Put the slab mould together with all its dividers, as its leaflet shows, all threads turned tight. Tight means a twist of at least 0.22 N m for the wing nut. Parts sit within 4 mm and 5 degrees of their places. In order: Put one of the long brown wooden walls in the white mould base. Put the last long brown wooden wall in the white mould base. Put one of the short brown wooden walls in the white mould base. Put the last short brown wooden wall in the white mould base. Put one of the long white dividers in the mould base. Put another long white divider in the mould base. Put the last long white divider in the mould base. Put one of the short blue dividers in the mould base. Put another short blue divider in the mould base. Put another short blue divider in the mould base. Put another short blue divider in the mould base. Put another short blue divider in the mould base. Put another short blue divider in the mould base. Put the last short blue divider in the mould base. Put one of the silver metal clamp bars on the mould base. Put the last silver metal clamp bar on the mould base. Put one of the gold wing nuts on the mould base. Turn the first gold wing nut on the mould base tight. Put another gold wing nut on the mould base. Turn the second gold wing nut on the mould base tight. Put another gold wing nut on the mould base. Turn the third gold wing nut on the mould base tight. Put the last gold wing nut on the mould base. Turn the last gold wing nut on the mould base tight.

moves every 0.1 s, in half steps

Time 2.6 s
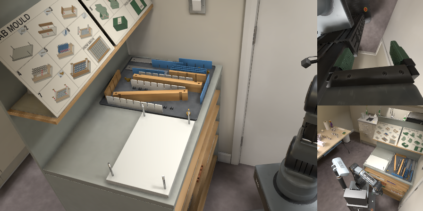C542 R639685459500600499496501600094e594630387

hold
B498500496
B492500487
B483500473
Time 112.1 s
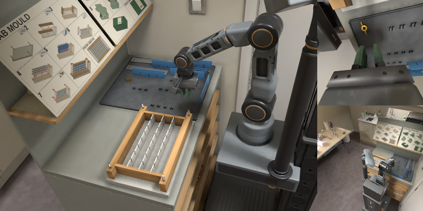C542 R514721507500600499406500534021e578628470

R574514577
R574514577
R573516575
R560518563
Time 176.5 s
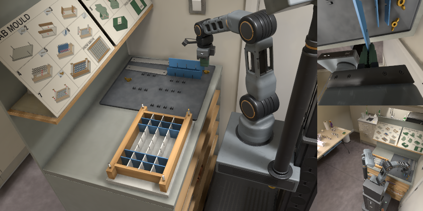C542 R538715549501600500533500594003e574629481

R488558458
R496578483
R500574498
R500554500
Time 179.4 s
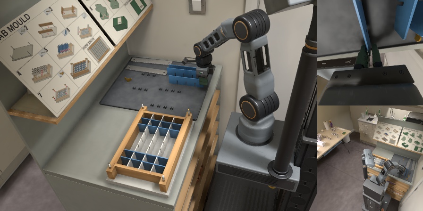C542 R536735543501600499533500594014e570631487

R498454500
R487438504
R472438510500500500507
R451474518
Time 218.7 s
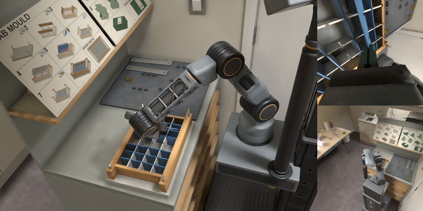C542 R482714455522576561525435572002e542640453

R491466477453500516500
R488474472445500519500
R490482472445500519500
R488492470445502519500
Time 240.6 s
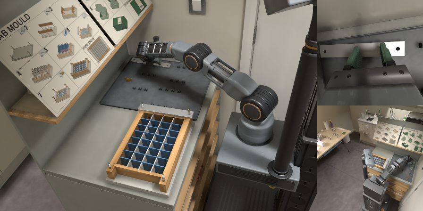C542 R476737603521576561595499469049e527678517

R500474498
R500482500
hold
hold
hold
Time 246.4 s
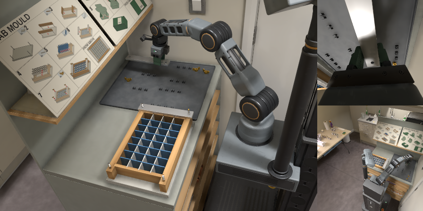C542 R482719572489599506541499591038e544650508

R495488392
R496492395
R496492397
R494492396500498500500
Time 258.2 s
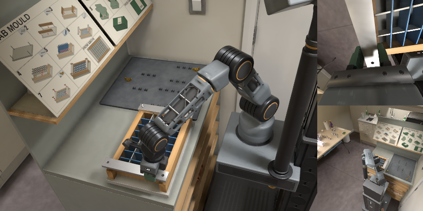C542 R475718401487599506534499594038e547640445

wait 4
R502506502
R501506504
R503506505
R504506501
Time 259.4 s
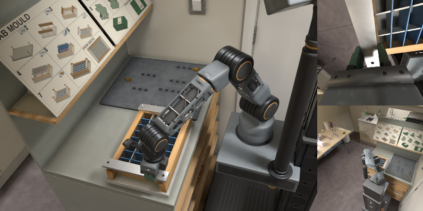C542 R475718401487599507534498594038e547640444

R496504499
R495504503
R497504506
R499504506
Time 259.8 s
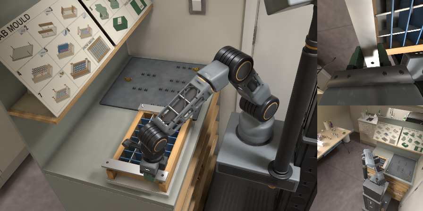C542 R474718401487599506534498594038e547640444

R502504502
R504504501
hold
hold
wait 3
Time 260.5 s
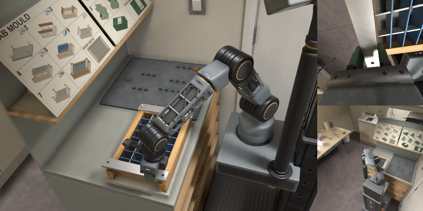C542 R475718402487599506534498594038e547640445

R502494500
R502486500
R500484500
hold
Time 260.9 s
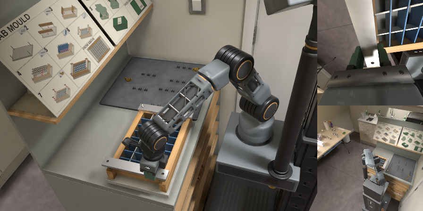C542 R475716402488599506534498594038e548640445

hold
hold
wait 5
R500510500
R500518500
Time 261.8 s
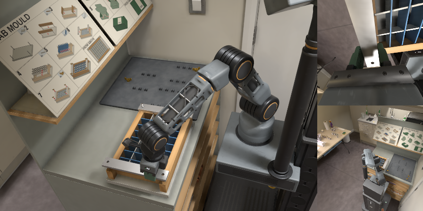C542 R475717402488599506534498594038e548640445

R500514500
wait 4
R500506502
hold
R502506502
hold
R502506500
R500506498
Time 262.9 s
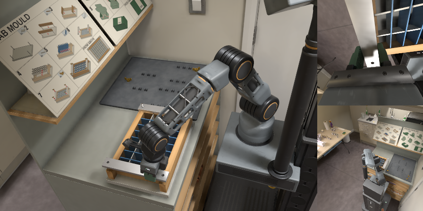C542 R475718402487599506534499594038e547640445

hold
R498506498
R498506500
hold
R498506502
hold
R500506502
hold
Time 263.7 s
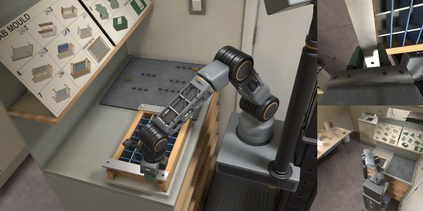C542 R475718401487599506534498594038e547640445

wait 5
R501506504
hold
R504506503
hold
R502506498
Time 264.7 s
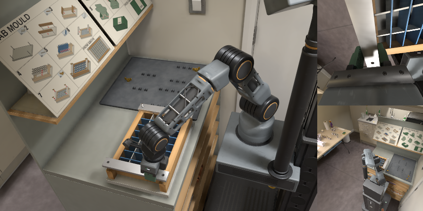C542 R475718402487599506534499594038e548640445

R501504496
R499504496
R496504497
R496504501
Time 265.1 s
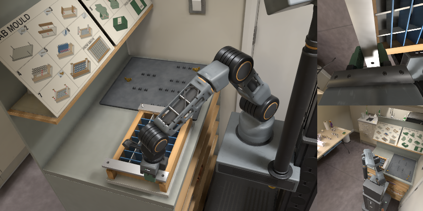C542 R475718401487599507534498594038e547640444

R495504503
R497504504
R499504506
R501504504
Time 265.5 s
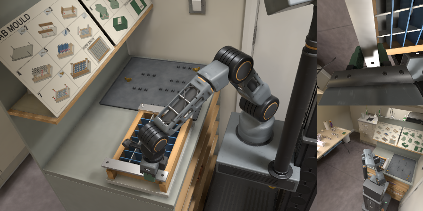C542 R474718402487599506534499594038e547640445

R504504501
hold
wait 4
R502494500
R502486500
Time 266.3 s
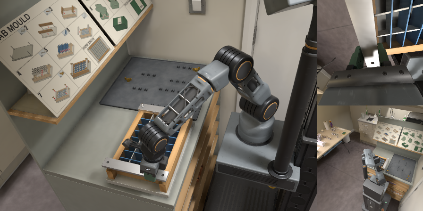C542 R475718402487599507534498594038e547640445

R500484500
hold
hold
hold
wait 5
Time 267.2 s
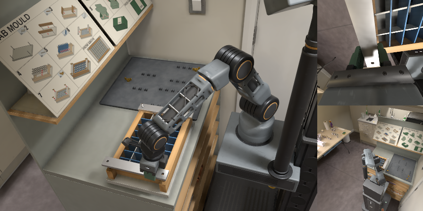C542 R475716402488599506534498594038e548640445

R500510500
R500518502
R500514502
R500506500
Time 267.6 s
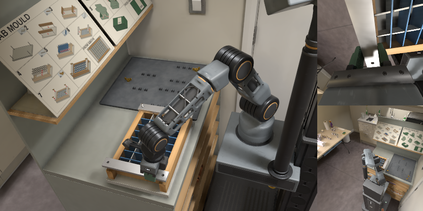C542 R475718402487599506534498594038e547640445

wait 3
R500506502
hold
R502506502
R502506500
hold
R502506498
R500506498
R498506498
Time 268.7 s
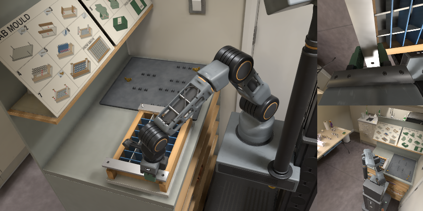C542 R475718402487599506534498594038e547640445

R498506500
hold
R498506502
hold
R500506502
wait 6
R502506502
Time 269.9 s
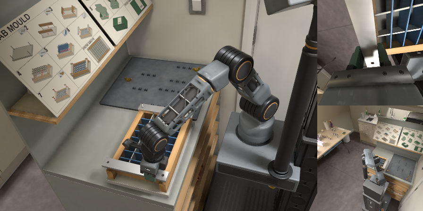C542 R475718402487599506534499594038e547640445

R501506504
R503506505
R504506501
hold
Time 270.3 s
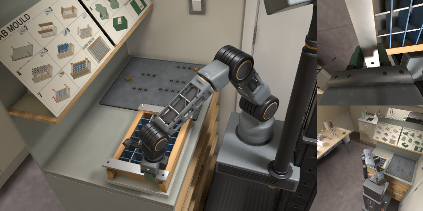C542 R475718402487599506534499594038e548640445

R501504496
R499506496
R497506495
R496504499
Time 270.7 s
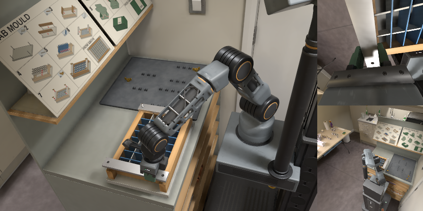C542 R475718401487599507534498594038e547640444

R496504501
R497504504
R499504504
hold
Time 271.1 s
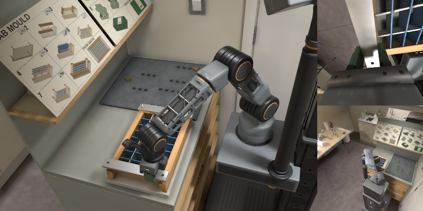C542 R475718402488599506534498594038e547640445

R502504500
hold
hold
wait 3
R502492500
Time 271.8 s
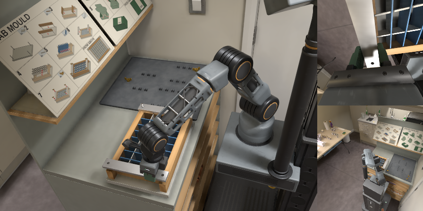C542 R475718402488599506534498594038e547640445

R502484500
R500484500
hold
hold
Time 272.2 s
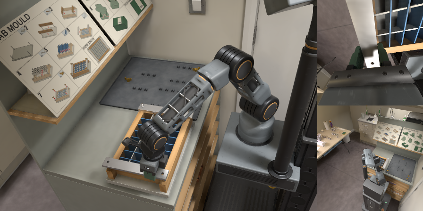C542 R475716402488599506534498594038e548640445

R500498500
hold
hold
R500498500
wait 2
R500500500501500504500
R500504500503500508500
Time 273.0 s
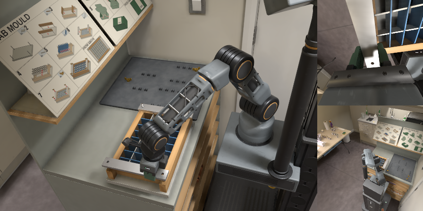C542 R475716402486599507534498594038e548640445

R500510500
R500514500
R500512502
hold
hold
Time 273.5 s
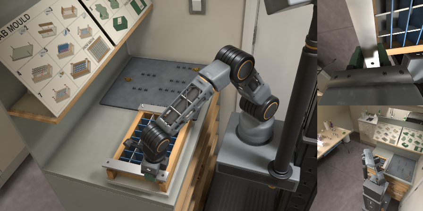C542 R475718401484598507534499594038e548640445

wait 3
R501506504
hold
R502506502
R502506500
R502506498
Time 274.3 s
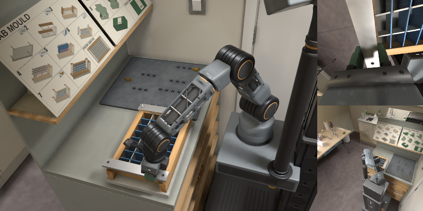C542 R475718402484598507534499594038e548640445

R500506498
R498506498
R498506500
R498506502
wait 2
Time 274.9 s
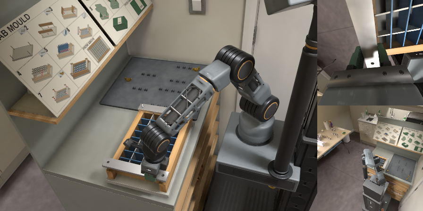C542 R475718401484598507534498594038e548640445

hold
R500506502
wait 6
R501506504
hold
R504506501
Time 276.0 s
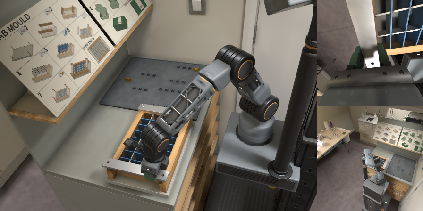C542 R475718402484598507534499594038e548639445

R502506498
R503506496
R499506496
hold
